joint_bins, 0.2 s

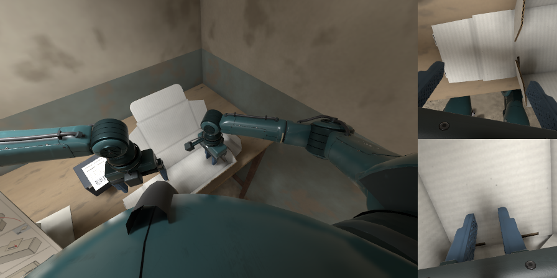R joints 52 29 -77 88 58 -82 -57, 447 -119 15, 0 1 -100, 91 42 0, 28. L joints 84 37 -105 121 75 -75 89, 350 109 128, 2 -3 -100, 7 -100 3, 105. Torso joints 467. Base. Camera 100 -19 589, 61 -16 -78, -25 -97 0

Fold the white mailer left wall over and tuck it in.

128 128 128 127 128 129 128 66 121 140 121 134 114 135 169 255 129 128 128 128
